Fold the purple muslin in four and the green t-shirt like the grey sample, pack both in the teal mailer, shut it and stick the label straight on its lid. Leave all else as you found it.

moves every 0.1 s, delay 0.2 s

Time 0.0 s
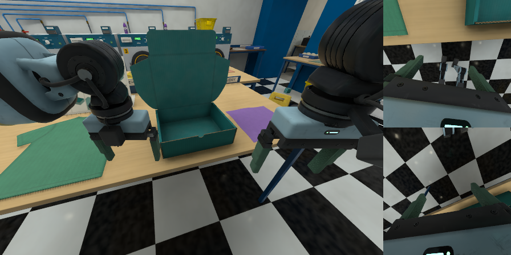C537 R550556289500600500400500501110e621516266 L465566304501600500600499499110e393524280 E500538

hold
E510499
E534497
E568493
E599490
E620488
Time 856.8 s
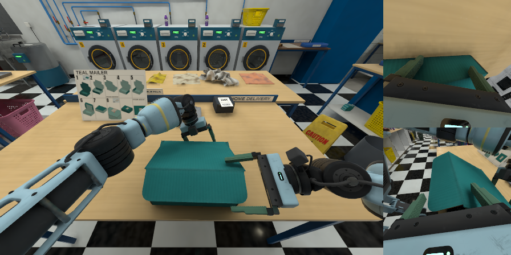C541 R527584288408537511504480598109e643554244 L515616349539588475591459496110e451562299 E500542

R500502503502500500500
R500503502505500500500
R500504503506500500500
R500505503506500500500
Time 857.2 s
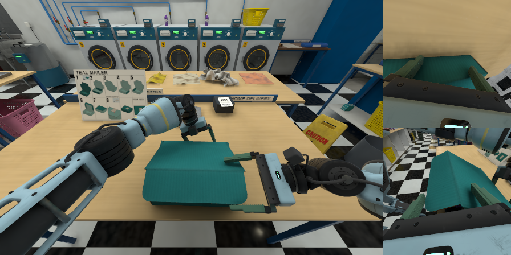C541 R526585289408536511504479598109e643555245 L515616349539588475591459496110e451562299 E500542

R500505503506500500500
R501504504506500500500
R501504504505500500500
R500504504504500500500
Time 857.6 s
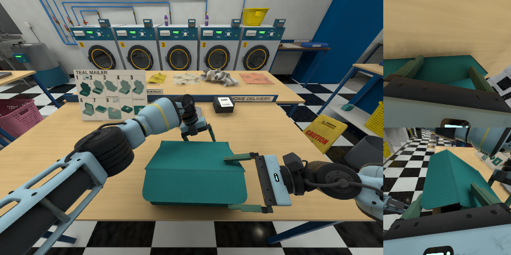C541 R526587291408535514503470595109e643556244 L515616349539588475591459496110e451562299 E500542

R500504505504500500500
R500504505504500500500
R500504505503500500500
R500504505502500499500
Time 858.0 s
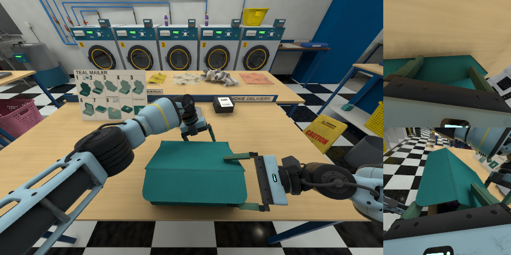C541 R527588293408534516503464593109e642558244 L515616349539588475591459496110e451562299 E500542

R500503505502500499500
R500503505502500500500
R500503505
R500503505501500500500
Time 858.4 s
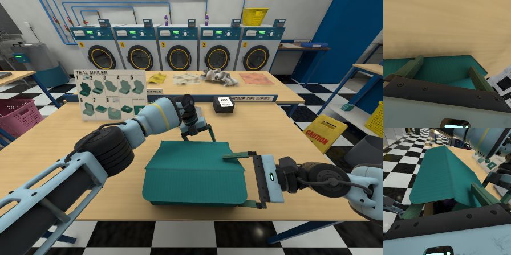C541 R527590295408534518503461592109e642559246 L515616349539588475591459496110e451562299 E500542

R500503504
R500503504
R501503505
R501503506
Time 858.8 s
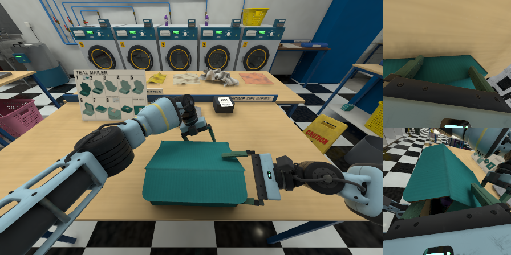C541 R527591297408534518503460591109e641560246 L515616349539588475591459496110e451562299 E500542

R500502505
R500501503
hold
hold
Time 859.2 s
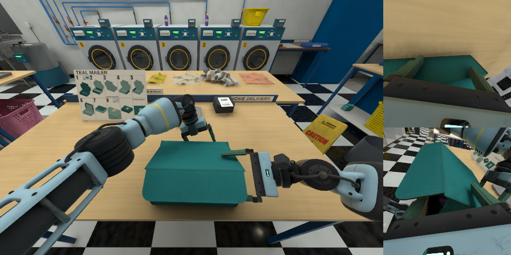C541 R527592299408534518503460591109e641561247 L515616349539588475591459496110e451562299 E500542

R499495493505499502500
R499490486509499504500
R500489482507499504500
R500488481502499502500
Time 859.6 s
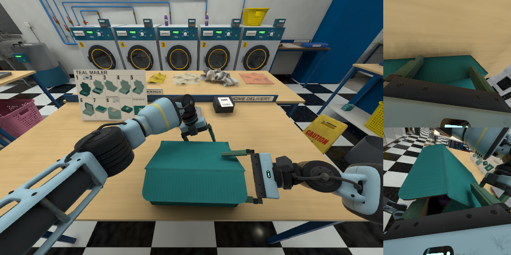C541 R527591297407531519503455589109e641561246 L515616349539588475591458496110e451562299 E500542

R500489484496499500500
R499489487492500500500
R499491489490500500500
R500492492490500500500
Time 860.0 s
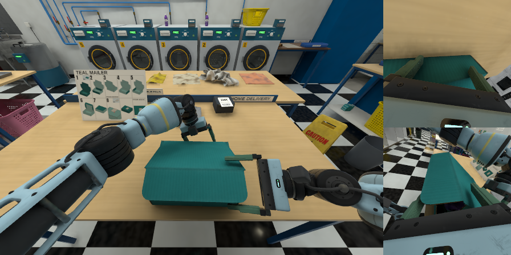C541 R526585289406529517503457590109e643558241 L515616349539588475591458496110e451562299 E500542

R500493495490500501500
R500495498490500501500e500496502
R500497502491499500500e499496506
R499499505492499500500
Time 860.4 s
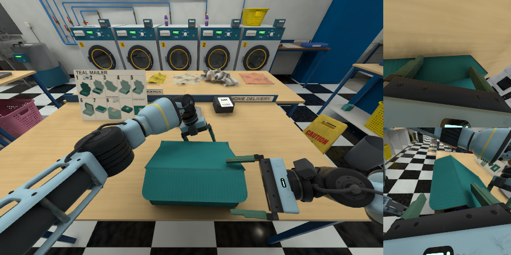C541 R526583287406531514504470595109e644557241 L515616349539588475591458496110e451562299 E500542

R499501506493500500500
R500501507494500500500
R501501506495500500500
R500501505497500500500
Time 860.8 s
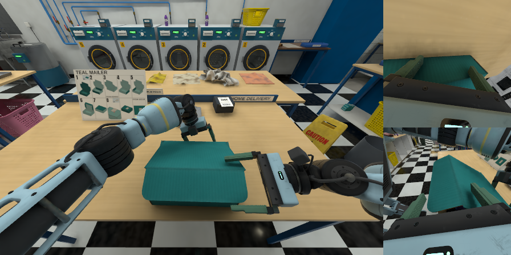C541 R526582289406532510503481598109e643556243 L515616349539588475591459496110e451562299 E500542

R500501503498500500500
R500500502
hold
hold
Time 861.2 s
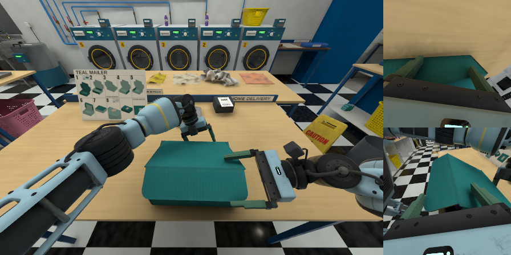C541 R526582291406532508503486599109e642556245 L515616349539588475591459496110e451562299 E500542

hold
R500501501501500500500
R500501502503500500500
R500503503504500500500
R500504503504500500500
R500505503504501500500
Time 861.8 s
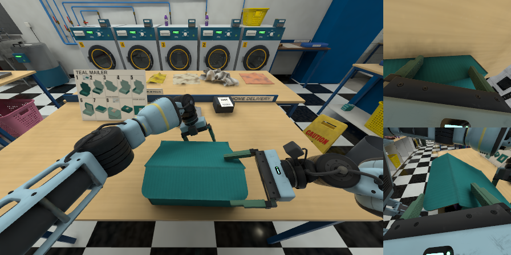C541 R526583291406532508503484599109e642557245 L515616349539588475591459496110e451562299 E500542

R501505503505501500500
R501505503504500500500
R500505504504500500500
R500506504503501499500
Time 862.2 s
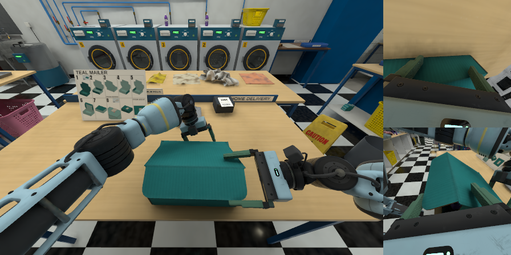C541 R527584292406531511503476597110e642558245 L515616349539588475591459497110e451562299 E500542

R500506504503501499500
R501506505502501500500
R501506506502501500500
R501506506502501499500
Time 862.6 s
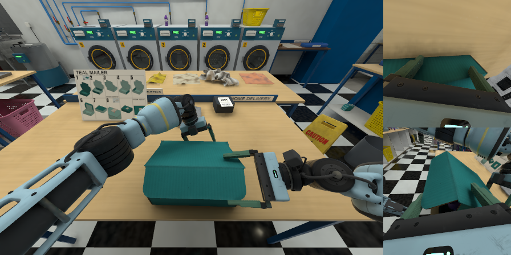C541 R526586293406531513503470595110e642559245 L515616349539589475591459497110e451562299 E500542

R501506506501501499500
R501506506500501500500
R501505505
R500505504498501499500
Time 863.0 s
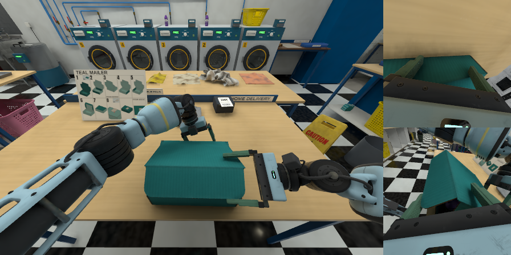C541 R526587294406530514503465594110e642560245 L515616350540589476591459497110e451562299 E500542

R500504503498501499500
hold
hold
R501503503
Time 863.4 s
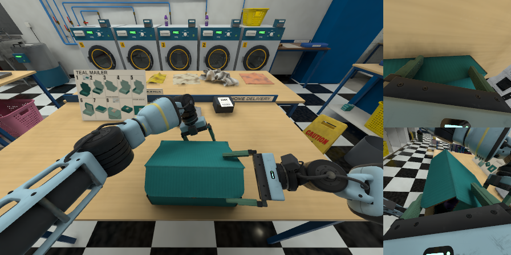C541 R526588295406529515503463593110e642561245 L515616350540589476591459497110e451562299 E500542

R501504504498501499500
R501504505499500498500
R501505506
R501506506499501499500
R501507507499501499500 L501501498
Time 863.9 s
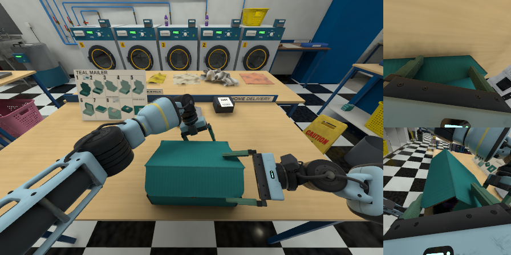C541 R526588295406530515503462592110e641561246 L515616350540589476591459497110e451562299 E500542

R501507507499501499500
R500508507
R500500500499500500500 L500500501500500500500
R501499498497500500500
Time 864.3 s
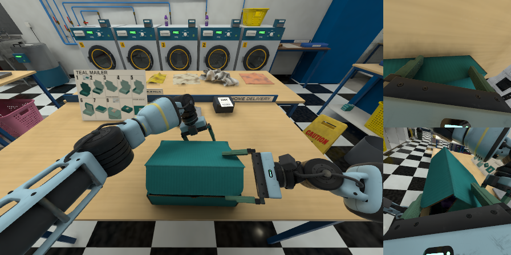C541 R527590297406530516503458591110e641562246 L515616350540589476591459497110e451562299 E500542

hold
hold
hold
hold
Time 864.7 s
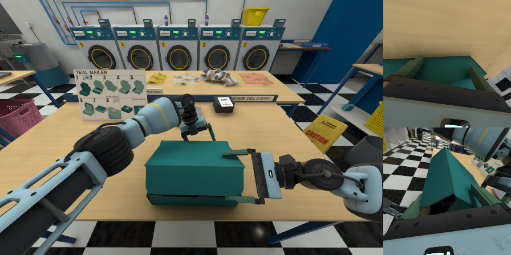C541 R527589297406529516502459591110e641562246 L515616350540589476591459498110e451562299 E500542

R500500497498501499500
R500498494
R500495492498500499500
R500493491497500499500
R500491490495500500500
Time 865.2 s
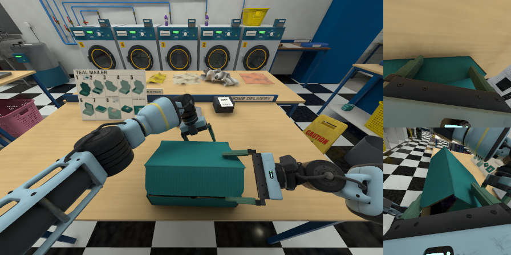C541 R527589296406530516503460592110e642561245 L515616350540589476591459497110e451562299 E500542

R500490490493500500500
R500489491492499500500
R500489491492499500500
R500489493491500500500
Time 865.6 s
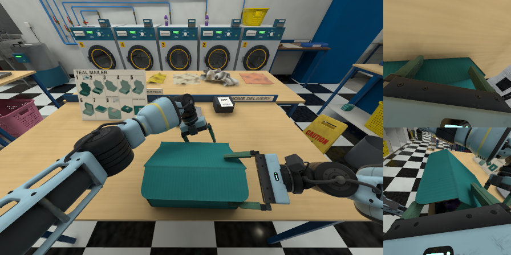C541 R526585292406532515503466594109e643558244 L515616350540589476591459497110e451562299 E500542

R500490495490500500500
R500492497492500501500
R499494498494500501500
R499496499496500500500
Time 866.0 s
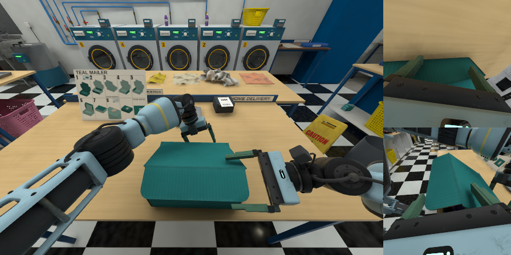C541 R527580289406533510503479598109e643555243 L515616350540589476591459497110e451562299 E500542

R500497500498500500500
R500499500499500500500
hold
hold
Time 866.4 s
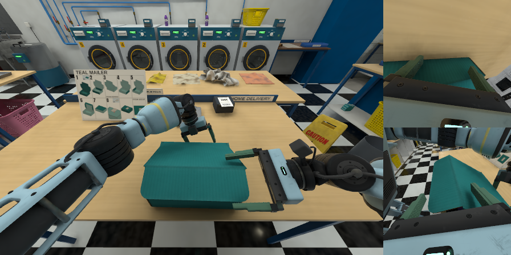C541 R526578288406533508503486599109e643555244 L515616350540589476591459497110e451562299 E500542

hold
R500498499502499503500
R499496498505499505494
R499494497509499506500
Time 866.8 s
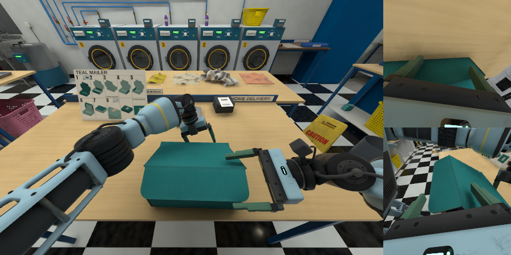C541 R526578288406533508503486599109e643555244 L515616350540589476591459497110e451562299 E500542

R499492495513499507492
R499492494515498507500
R498492494515498507496
R498492495515497507500
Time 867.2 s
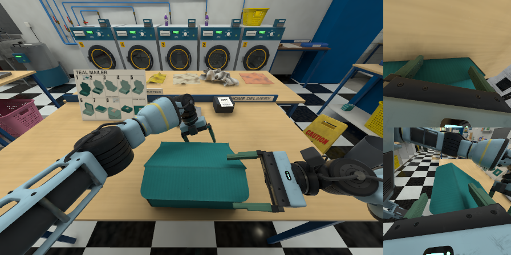C541 R526575286403522510503471596099e644557241 L515616350540589476591459497110e451562299 E500542

R499493495515497506496
R499494495515497506500
R499495495515496506500e499508498
R498495496515496505500
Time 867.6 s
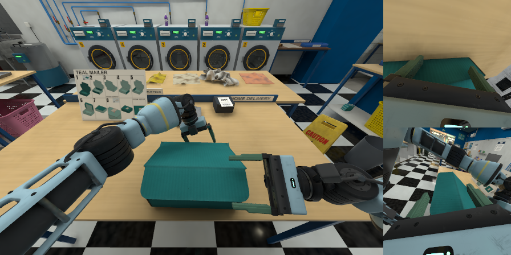C541 R525572283401510509503448585091e644561237 L515616350540589476591459497110e451562299 E500542

R498495497513497504500
R498496498511499502500
R499497498509500500500
R499498498506500500500
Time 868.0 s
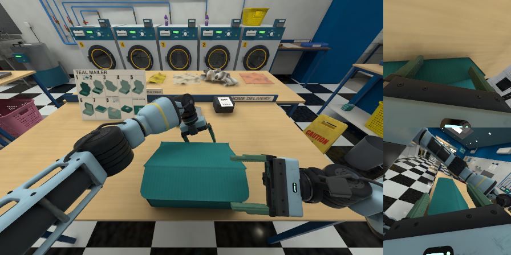C541 R524570282400503506502432573091e643564237 L515616350540589476591459497110e451561299 E500542

R500500499503500500500
R500500500502500500500
hold
hold
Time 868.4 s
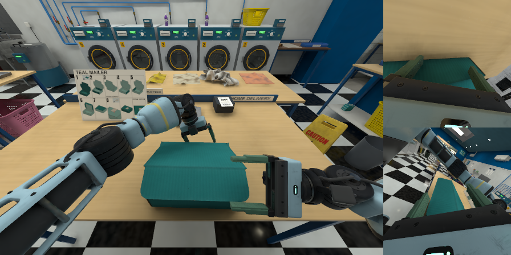C541 R524569281400502506502428569091e643564237 L515616350540589476591459497110e451561299 E500542

hold
R500502501
R500503502
R500504503
R500504504
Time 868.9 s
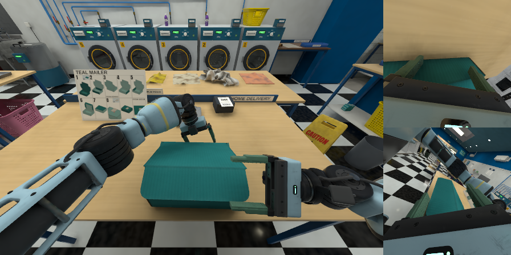C541 R524570282400502506502427569091e643565237 L515616350540589476591459497110e451561299 E500542

R500503503
R500503502
R500504503
R500505504
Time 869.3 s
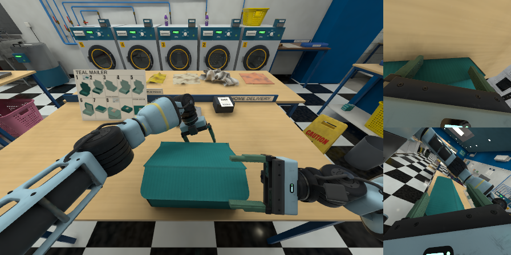C541 R524571283400502506502427569091e643566238 L515616350540589476591459497110e451562299 E500542

R500504505
R500504505
R500504504
R500505503
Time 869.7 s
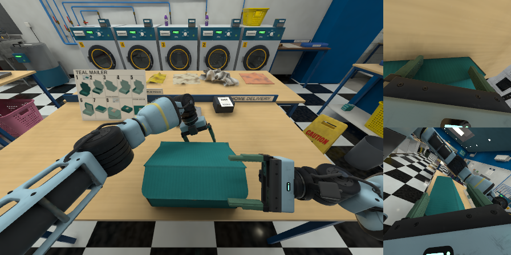C541 R524573285400502506502427569091e642567239 L515616350540589476591459497110e451562299 E500542

R500505503
R500505503
R500505504
R500505504
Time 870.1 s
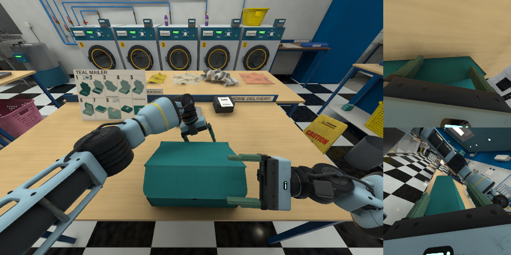C541 R524575286400502506502427569091e642568239 L515616350540589476591459497110e451562299 E500542

R500505503
R500504502
R500503502
R500502502
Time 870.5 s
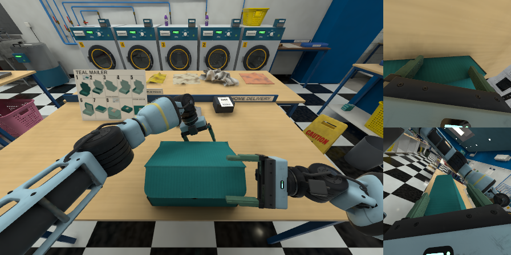C541 R524577287400502506502427569091e641570239 L515616350540589476591459497110e451561299 E500542

hold
hold
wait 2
R500501502500499500500
R500502503501498500500
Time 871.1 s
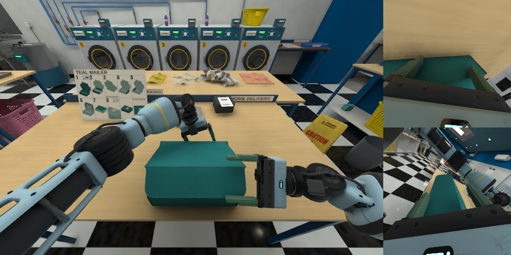C541 R524577288400502506502427569091e641570240 L515616350540589476591459497110e451562299 E500542

R501503504
R501504504
R500505504
R500505504501500500500
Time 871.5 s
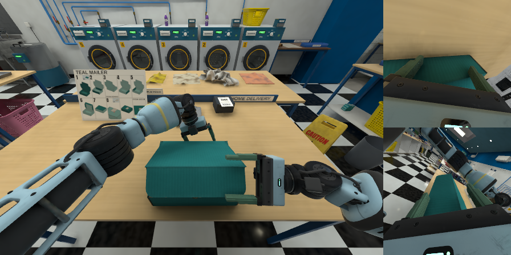C541 R524578289400502504501427568091e640571240 L515616350540589476591459498110e451561299 E500542

R500505504
R500505504501500500500
R500505504
R500505504501500499500
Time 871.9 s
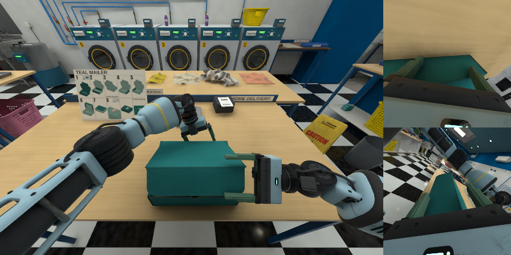C541 R524580291400502504501427568091e639573241 L515616350540589476591459498110e451561299 E500542

R500505504
R500504504502500500500
R500504505
R500504505
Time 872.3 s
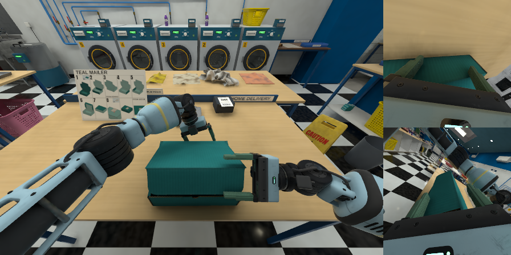C541 R524582292400503503500426567091e639574242 L515616350540589476591459498110e451561299 E500542

R500505505
R500505505501501500500
R500504505502501500500e499499503
R500503505e499499503
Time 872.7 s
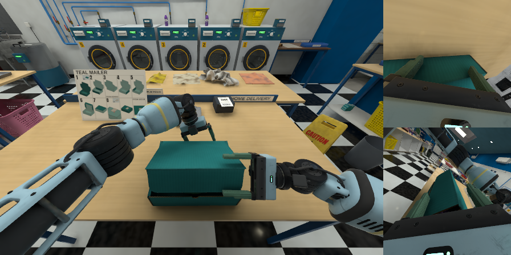C541 R524584294400502503501425566091e638576243 L515616350540589476591459498110e451562299 E500542

R500503505
L500501499
R500501502
hold
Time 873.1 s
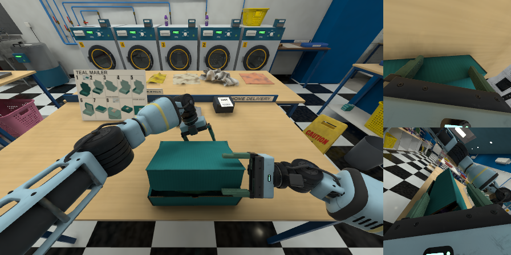C541 R525586295400502503501425566091e637576244 L515616350540589476591459498110e451562299 E500542

hold
hold
R500501503499500499500
R500502505495500499500
R501503505492500500500
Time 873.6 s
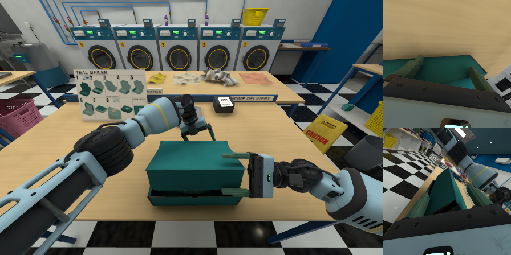C541 R524586296400502503500425566091e637576244 L515616350540589476591459498110e451562299 E500542

R501503505490500500500
R500503506490500499500
R500503506490500499500
R500504505489500500500
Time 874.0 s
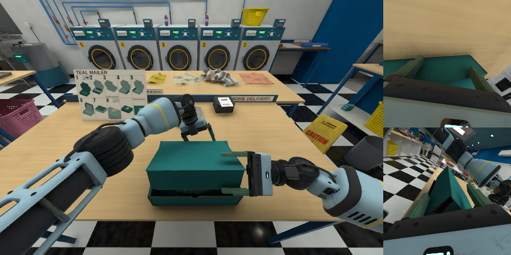C541 R525587297400503502500434575091e636576245 L515616350540589476591459498110e451562299 E500542

R501504505489500500500
R500504505488500500500
R500505505488501500500
R500505504488501500500
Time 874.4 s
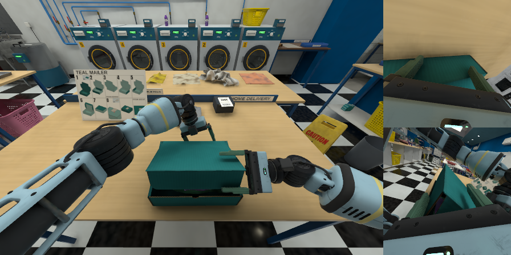C541 R525589299400503501499447585092e636576247 L515616350540589476591459498110e451562299 E500542

R500504503490500499500
R500503503492500499500
R500502503493501500500
R500501503493501500500
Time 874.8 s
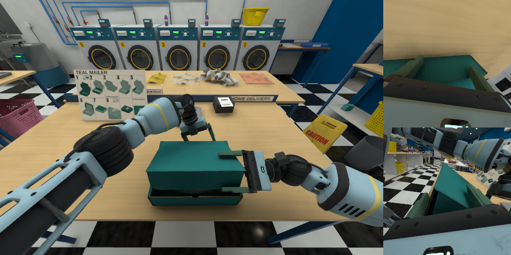C541 R525591301400504501499464593091e635576249 L515616350540589476591459498110e451562299 E500542

R500501503494500500497
R500502503494500500500
R500503502494501500500
R500503502494501499500
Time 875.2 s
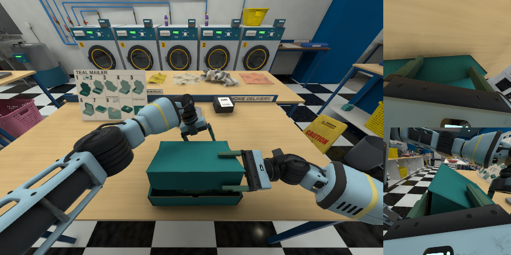C541 R525591301400503500499471596090e635576250 L515616350540589476591459498110e451562299 E500542

R500504502
R501505501
R501506500
R501505501501501500500
